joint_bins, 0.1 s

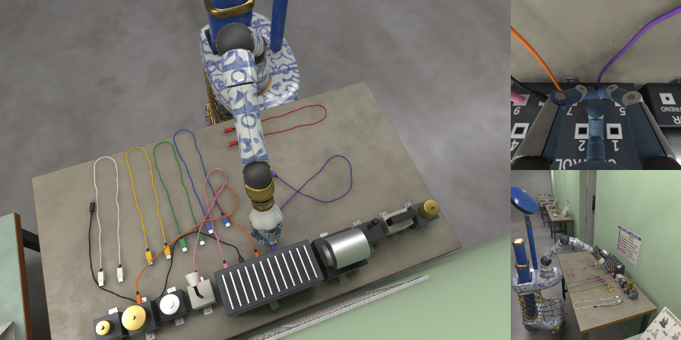R joints 33 35 22 90 -7 25 -73, 677 -154 45, 54 0 -84, 42 87 27, 9, tips 0 -7 143, 8 6 146, 17 -10 96. Torso joints 401. Base. Camera 861 -294 1086, -37 16 -92, 34 94 2

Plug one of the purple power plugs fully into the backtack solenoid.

128 128 128 128 128 128 128 20 128 128 128 128 128 128 128 128 128 128 128 128 128
